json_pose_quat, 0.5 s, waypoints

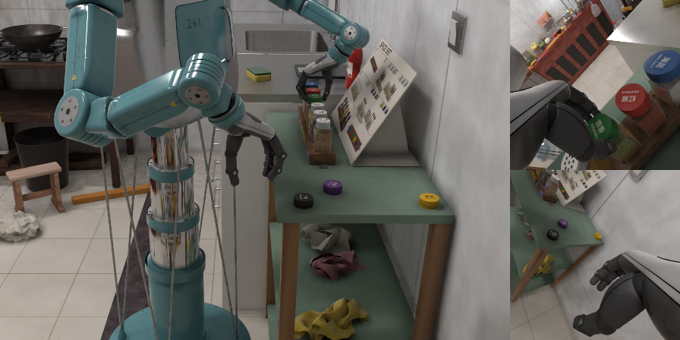R 422 -309 213, 0 0 -100, 50 86 0, 54, tips 15 12 124, 21 81 126, 4 81 125. L 212 453 122, -2 1 -100, 93 37 -1, 39, tips 19 -18 124, 21 -73 126, 4 -72 125. Base. Camera 912 -1187 680, -44 80 -41, 87 49 1
{"right": {"position": [0.422, -0.309, 0.213], "rotation": [0.001, -0.261, -0.965, 0.001], "gripper": 0.054, "thumb": [0.015, 0.012, 0.124], "index": [0.021, 0.081, 0.126], "middle": [0.004, 0.081, 0.125]}, "left": {"position": [0.212, 0.453, 0.122], "rotation": [0.010, -0.560, -0.829, 0.000], "gripper": 0.039, "thumb": [0.019, -0.018, 0.124], "index": [0.021, -0.073, 0.126], "middle": [0.004, -0.072, 0.125]}, "base": [0.000, 0.000, 0.000]}

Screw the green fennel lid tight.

{"right": {"thumb": [0.015, 0.013, 0.124]}, "left": {"position": [0.212, 0.454, 0.122], "rotation": [0.011, -0.665, -0.747, 0.000], "gripper": 0.024, "thumb": [0.015, -0.042, 0.118], "index": [0.021, -0.057, 0.122], "middle": [0.005, -0.066, 0.123]}}
